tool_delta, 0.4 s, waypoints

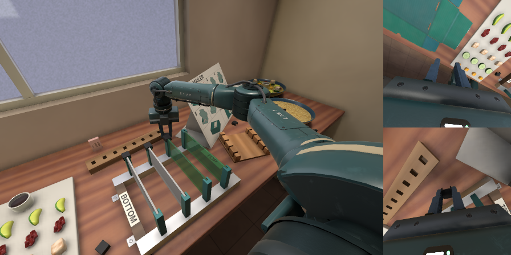R -107 423 528, 0 100 0, 99 0 15, 23. L -522 274 -86, 0 100 0, 59 0 81, 35. Base. Camera 492, 0 59 81, 100 0 0

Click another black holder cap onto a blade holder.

R456501412500500500477 L500500500500501501500 B500500500
